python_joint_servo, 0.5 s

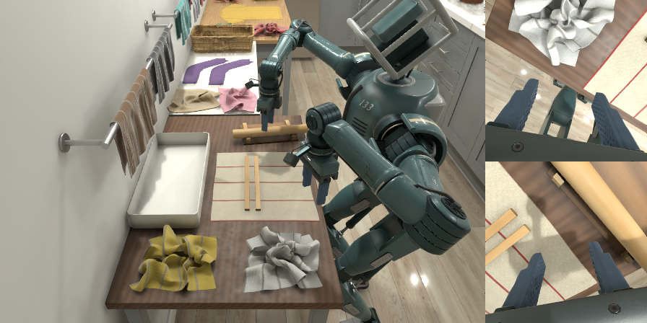R joints 114 49 -108 121 -77 82 -88, 381 -178 115, 1 1 -100, -40 -92 -1, 51. L joints 132 75 -103 132 -64 103 -101, 291 286 202, 0 0 -100, 34 -94 0, 63. Torso joints 296. Base. Camera 457 972 819, 1 -80 -61, -100 0 -2
right.servo_j([1.992, 0.855, -1.879, 2.109, -1.336, 1.438, -1.533])
right.gripper.move(0.051)
left.servo_j([2.308, 1.315, -1.806, 2.307, -1.109, 1.804, -1.771])
left.gripper.move(0.063)
torso.move(0.296)
base.move(0.000, 0.000, 0.000)

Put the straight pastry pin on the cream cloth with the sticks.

right.servo_j([1.969, 1.077, -1.888, 2.186, -1.407, 1.487, -2.018])
right.gripper.move(0.054)
left.servo_j([2.307, 1.316, -1.807, 2.309, -1.111, 1.802, -1.771])
